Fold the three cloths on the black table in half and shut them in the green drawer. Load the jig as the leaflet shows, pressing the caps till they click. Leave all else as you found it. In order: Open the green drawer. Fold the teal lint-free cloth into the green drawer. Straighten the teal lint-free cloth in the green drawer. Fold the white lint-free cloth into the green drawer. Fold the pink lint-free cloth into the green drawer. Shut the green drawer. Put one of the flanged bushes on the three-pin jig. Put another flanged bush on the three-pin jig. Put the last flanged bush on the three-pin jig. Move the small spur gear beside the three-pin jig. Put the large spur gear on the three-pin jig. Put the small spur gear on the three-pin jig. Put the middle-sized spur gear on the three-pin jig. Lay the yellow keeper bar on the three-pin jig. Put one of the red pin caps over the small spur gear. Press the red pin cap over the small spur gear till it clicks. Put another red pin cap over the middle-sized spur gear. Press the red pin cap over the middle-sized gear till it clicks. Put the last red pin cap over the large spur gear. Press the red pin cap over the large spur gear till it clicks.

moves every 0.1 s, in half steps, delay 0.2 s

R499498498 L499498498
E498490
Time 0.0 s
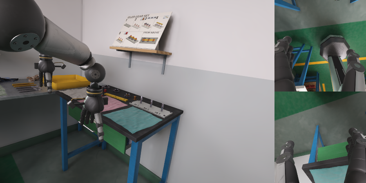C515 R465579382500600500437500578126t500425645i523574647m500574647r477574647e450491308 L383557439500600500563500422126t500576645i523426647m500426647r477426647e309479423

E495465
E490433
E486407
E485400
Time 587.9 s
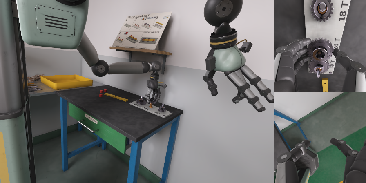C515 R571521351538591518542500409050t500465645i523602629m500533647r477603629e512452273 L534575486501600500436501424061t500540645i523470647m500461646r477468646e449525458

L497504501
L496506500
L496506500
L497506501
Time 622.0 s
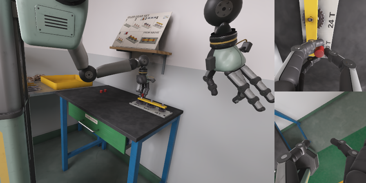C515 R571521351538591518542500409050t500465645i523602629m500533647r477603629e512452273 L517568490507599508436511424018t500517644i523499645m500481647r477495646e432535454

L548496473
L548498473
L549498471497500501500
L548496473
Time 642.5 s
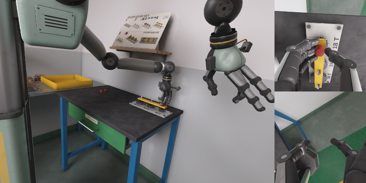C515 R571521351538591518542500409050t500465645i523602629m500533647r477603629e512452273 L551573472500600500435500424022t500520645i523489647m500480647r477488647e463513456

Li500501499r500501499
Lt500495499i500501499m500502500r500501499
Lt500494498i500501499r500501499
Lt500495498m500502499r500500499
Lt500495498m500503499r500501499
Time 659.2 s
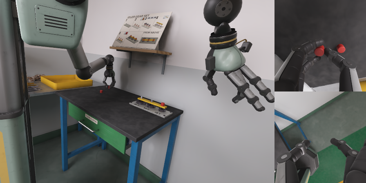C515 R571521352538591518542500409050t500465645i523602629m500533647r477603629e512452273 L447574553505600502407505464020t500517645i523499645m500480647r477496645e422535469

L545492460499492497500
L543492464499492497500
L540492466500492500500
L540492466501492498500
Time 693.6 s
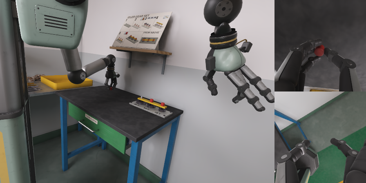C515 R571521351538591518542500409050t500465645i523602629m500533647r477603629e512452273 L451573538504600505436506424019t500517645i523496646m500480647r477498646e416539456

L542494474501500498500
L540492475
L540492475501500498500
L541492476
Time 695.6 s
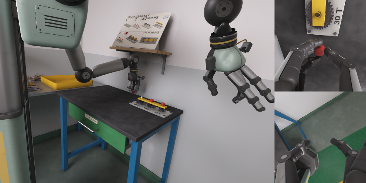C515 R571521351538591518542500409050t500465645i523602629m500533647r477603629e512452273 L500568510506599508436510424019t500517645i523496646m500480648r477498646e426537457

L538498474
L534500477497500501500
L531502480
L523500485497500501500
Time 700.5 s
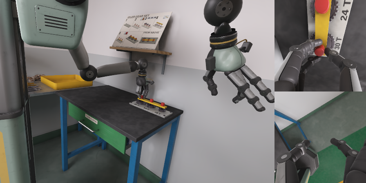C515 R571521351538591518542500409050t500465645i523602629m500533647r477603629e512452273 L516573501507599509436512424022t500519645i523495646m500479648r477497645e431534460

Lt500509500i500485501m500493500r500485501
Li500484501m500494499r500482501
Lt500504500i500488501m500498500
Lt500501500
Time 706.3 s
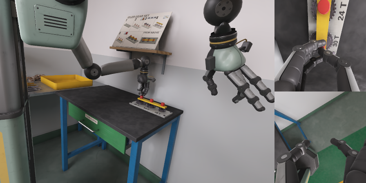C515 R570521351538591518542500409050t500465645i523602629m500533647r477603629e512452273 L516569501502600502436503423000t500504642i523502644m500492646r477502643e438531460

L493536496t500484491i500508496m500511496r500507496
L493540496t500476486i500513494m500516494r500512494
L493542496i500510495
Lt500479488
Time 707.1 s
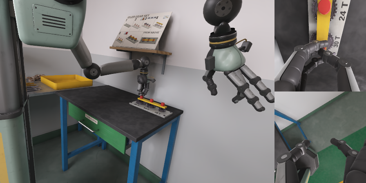C515 R570521351538591518542500409050t500465645i523602629m500533647r477603629e512452273 L517570501503600503436504423000t500502640i523509640m500492644r477508640e437531460

Li500499500
L495546497
hold
hold
L495544497
hold
hold
L495546497
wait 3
L495544497
hold
hold
L499510502
L496516500
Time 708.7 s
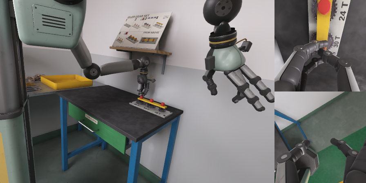C515 R570521351538591518542500409050t500465645i523602629m500533647r477603629e512452273 L517570501503600504436505423000t500502640i523508639m500492644r477508640e437531460

L497512501
L495500497
L496494500
L497490501t500482489i500500501m500518493
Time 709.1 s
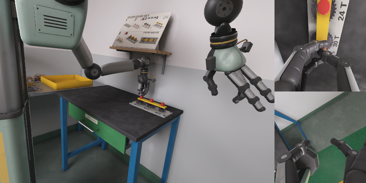C515 R571521351538591518542500409050t500465645i523602629m500533647r477603629e512452273 L517569501502600502436503423000t500501640i523508639m500491646r477508640e438531460

L497492501t500493495i500492503m500513494r500492503
Lt500514504i500481506m500498498r500478506
L496498500t500528506i500475506m500490499r500472506
Lt500527505i500473504m500489499r500478504
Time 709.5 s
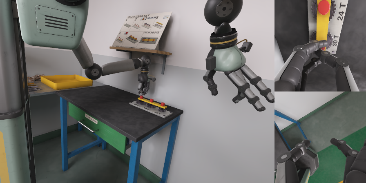C515 R571521351538591518542500409050t500465645i523602629m500533647r477603629e512452273 L517568501501600502436502423000t500497639i523505641m500488648r477505641e438531460

Lm500488500r500483502
hold
hold
hold
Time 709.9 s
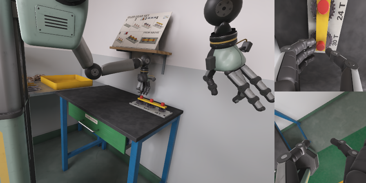C515 R571521351538591518542500409050t500465645i523602629m500533647r477603629e512452273 L516567501501600502436502423028t500523644i523478646m500478647r477479647e438531460

hold
Lt500501500
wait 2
L497506501
L496514498
L496516498
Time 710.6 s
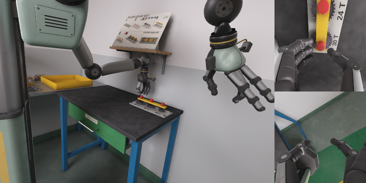C515 R571521351538591518542500409050t500465645i523602629m500533647r477603629e512452273 L516568501501600502436502423034t500526645i523475646m500475647r477475647e438531460

L496516500
L497516501
L498514499
hold
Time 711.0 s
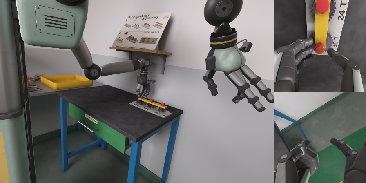C515 R571521351538591518542500409050t500465645i523602629m500533647r477603629e512452273 L516571501501600502436502423034t500526645i523475646m500475647r477475647e437532460

L496502500
Lt500499500i500501500m500503499r500502499
Lt500496500i500504500m500506499r500506499
Lm500506500r500505500
Lt500496500i500504500r500504500
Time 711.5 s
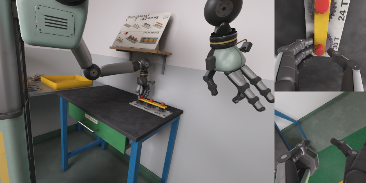C515 R571521351538591518542500409050t500465645i523602629m500533647r477603629e512452273 L516573501501600502436502423034t500526645i523475646m500475647r477475647e436532460

Lt500496500i500504500m500499500r500504500
Lt500496500i500504500r500505500
Lt500496500i500504500
Lt500496500i500504500r500504500
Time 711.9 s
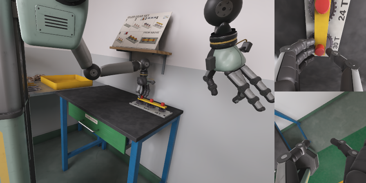C515 R571521351538591518542500409050t500465645i523602629m500533647r477603629e512452273 L516573501501600502436502423025t500522645i523479646m500480647r477481646e436532460

Lt500496500i500504500r500504500
Lt500499500i500504500r500504500
Lt500501500i500504500r500504500
Li500504500r500505500
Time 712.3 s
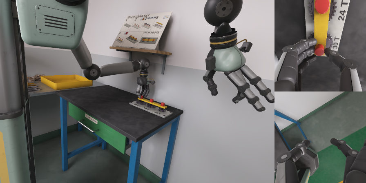C515 R571521351538591518542500409050t500465645i523602629m500533647r477603629e512452273 L516573501501600502436502423023t500518645i523484646m500478647r477486646e436532460

Li500504500r500505500
Li500504500r500505500
Li500504500r500505500
Li500504500r500504500
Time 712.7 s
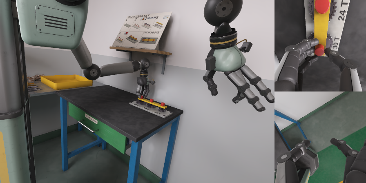C515 R571521351538591518542500409050t500465645i523602629m500533647r477603629e512452273 L516573501501600502436502423024t500519645i523488646m500478646r477491647e436532460

Li500505500
Li500502500r500501500
Lt500496499i500501499m500502499r500501499
Lt500499500i500501500m500501500r500501500
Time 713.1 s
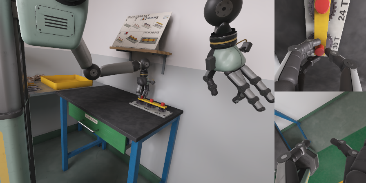C515 R571521351538591518542500409050t500465645i523602629m500533647r477603629e512452273 L516573501501600502436502423024t500520645i523493646m500478646r477495647e436532460

Lt500496500i500502500m500504500
Lt500501500
Lt500499500i500499500m500499500
Lt500496498i500501499m500501499r500501499
Lt500492498i500502499m500503499r500503499
Lt500490497i500504499m500505499r500504498
Li500503499
L499498502i500503499m500506499r500503499
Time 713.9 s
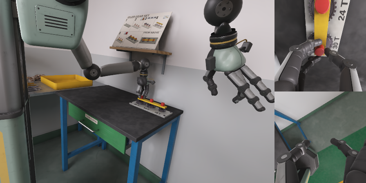C515 R571521351538591518542500409050t500465645i523602629m500533647r477603629e512452273 L516573501501600502436502423021t500518645i523496646m500479646r477497646e436532460

hold
Lm500507498
hold
hold
Lt500492497
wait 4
L499496502
L499494502
hold
L499492502
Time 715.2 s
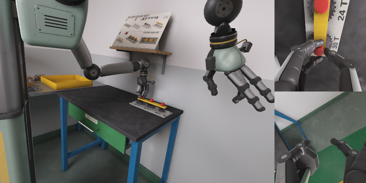C515 R571521351538591518542500409050t500465645i523602629m500533647r477603629e512452273 L516573501501600502436502423019t500516645i523499645m500479647r477501645e436532460

hold
L497498501i500501500r500501500
L499500502
L499498502
Lm500507498
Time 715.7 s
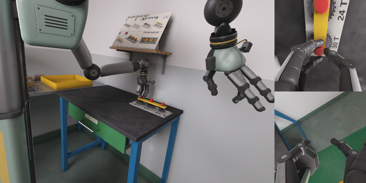C515 R571521351538591518542500409050t500465645i523602629m500533647r477603629e512452273 L516573501501600502436502423020t500516645i523500645m500479647r477501645e436532459

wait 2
Lt500493498m500506499
Lt500497499m500502499
Lt500501500m500499500
Li500499500r500499500
L499498502t500501500i500498500m500499500r500498500
Lm500499500
Lt500502499i500496500m500497500r500496500
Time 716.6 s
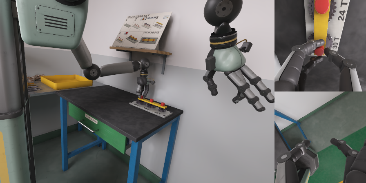C515 R571521351538591518542500409050t500465645i523602629m500533647r477603629e512452273 L516573501501600502436502423023t500518645i523500645m500478647r477502644e436532460

Lt500506499i500491501m500494500r500491501
Lt500511500i500483502m500491500r500483502
Lt500513500i500478502m500489500r500479502
Lt500511500i500481501m500490499r500482501
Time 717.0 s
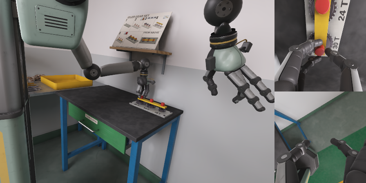C515 R571521351538591518542500409050t500465645i523602629m500533647r477603629e512452273 L516573501501600502436502423030t500521644i523494645m500474647r477496645e437532460

Lt500506500i500487500m500494499r500484500
Lt500502500i500493500m500498500r500490500
Lt500499500m500501500
Lt500498500m500502500
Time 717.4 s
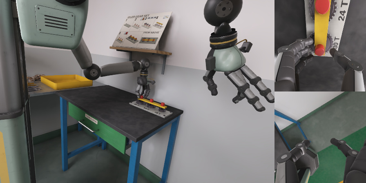C515 R571521351538591518542500409050t500465645i523602629m500533647r477603629e512452273 L516573501501600502436502423051t500533645i523474646m500464646r477475646e437532460

Lm500503500
Lm500503500
Lm500503500
Lm500503500
L496498503i500499500m500503500r500499500
L493490505501500498500
L487480507505500496500
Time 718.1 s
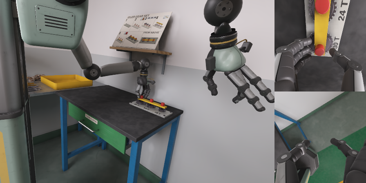C515 R571521351538591518542500409050t500465645i523602629m500533647r477603629e512452273 L516573501501600502436502423046t500531645i523472646m500468646r477471646e437532460

L478478513505500494500
L466480518505500494500
L451486525505500494500
L440494525505500496500t500502500i500498500m500499500r500498500
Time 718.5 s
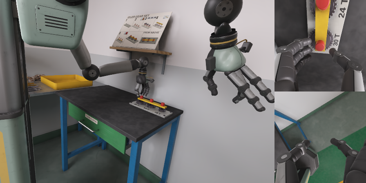C515 R571521351538591518542500409050t500465645i523602629m500533647r477603629e512452273 L515570502503600504436505423043t500531645i523471646m500470646r477471646e434533459

L434496524506500496500t500505500i500494500m500495500r500495500
L431496525506500496500t500509500i500491500m500492500r500492500
L429496524504500497500t500511500i500489500m500489500r500489500
L432496524504500497500t500512500i500488500m500488500r500488500
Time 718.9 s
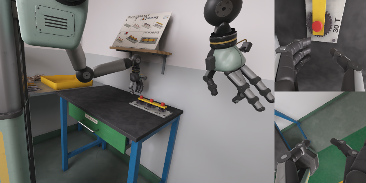C515 R571521351538591518542500409050t500465645i523602629m500533647r477603629e512452273 L502568508508599509436512424046t500532645i523469646m500469646r477469646e425537457

L433496522504500497500t500513500i500488500m500488500r500488500
L433496522t500513500i500488500m500488500r500488500
L433494522503500499500t500513500i500488500m500488500r500488500
L435494521504500497500t500513500i500488500m500488500r500488500
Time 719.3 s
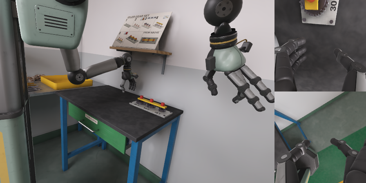C515 R571521351538591518542500409050t500465645i523602629m500533647r477603629e512452273 L489567512510599511436515424067t500542645i523458647m500458647r477458646e416540452

L435494521504500497500t500513500i500488500m500488500r500488500
L433494522504500497500t500512500i500488500m500488500r500488500
L434494524t500513500i500488500m500488500r500489500
L435496525503500499500t500511500i500489500m500489500r500489500
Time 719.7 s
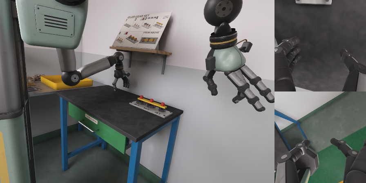C515 R571521351538591518542500409050t500465645i523602629m500533647r477603629e512452273 L473566517512598514437518425099t500558645i523442647m500442647r477442647e411541446

L437494526t500510500i500492500m500492500r500491500
L436494528503498499500
L437494531
L437494531
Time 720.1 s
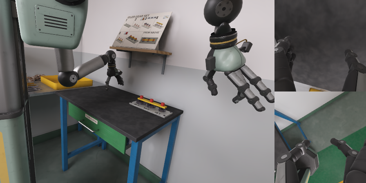C515 R571521351538591518542500409050t500465645i523602629m500533647r477603629e512452273 L459564523514598515437521425126t500572645i523428647m500428647r477428647e410541442

L439494532503500499500
L441494533
L438494533
L440492534
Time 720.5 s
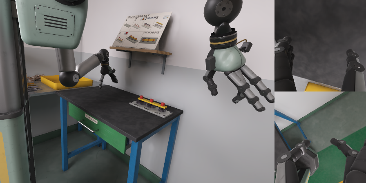C515 R571521351538591518542500409050t500465645i523602629m500533647r477603629e512452273 L446563529515597517438522425126t500575645i523426647m500426647r477426647e412541440

L445494533503500499500e521496520
L449494530
L461496523
L471496517
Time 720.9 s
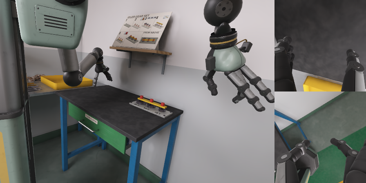C515 R571521351538591518542500409050t500465645i523602629m500533647r477603629e512452273 L433561536516597518438524426126t500575645i523426647m500426647r477426647e417540443

L484498510
hold
hold
hold
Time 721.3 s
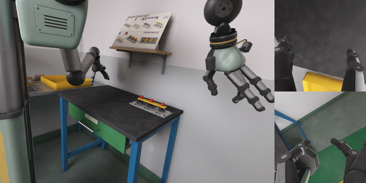C515 R571521351538591518542500409050t500465645i523602629m500533647r477603629e512452273 L427561540516597518438524426126t500575645i523426647m500426647r477426647e418540447

E503507
E514530
E529562
E542590
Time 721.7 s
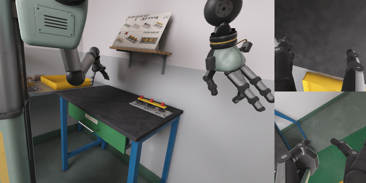C515 R571521351538591518542500409050t500465645i523602629m500533647r477603629e512452273 L427561540515597518438524426126t500575645i523426647m500426647r477426647e418540447

E548603
E544594
E531565
hold
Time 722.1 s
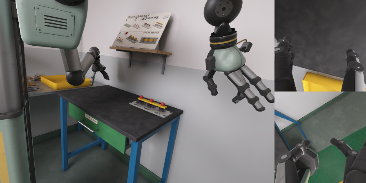C515 R571521351538591518542500409050t500465645i523602629m500533647r477603629e512452273 L427561540515597518438524426126t500575645i523426647m500426647r477426647e418540447

hold
hold
hold
hold
